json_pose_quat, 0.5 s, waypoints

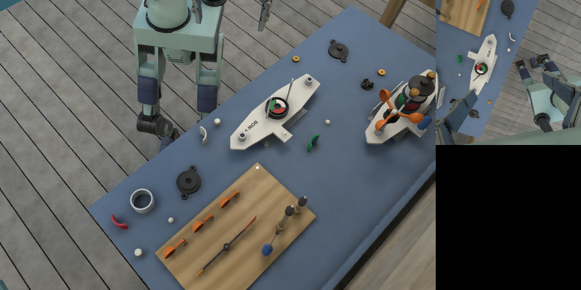R 265 235 377, 0 0 -100, 0 -100 0, 138. Base. Camera 926 315 1004, -46 -8 -88, -17 99 0
{"arm": {"position": [0.265, 0.235, 0.377], "rotation": [0.000, 1.000, 0.000, 0.000], "gripper": 0.138}, "base": [0.000, 0.000, 0.000]}

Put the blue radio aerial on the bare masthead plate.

{"arm": {"position": [0.291, 0.243, 0.365], "rotation": [-0.002, 1.000, 0.017, 0.012], "gripper": 0.087}}
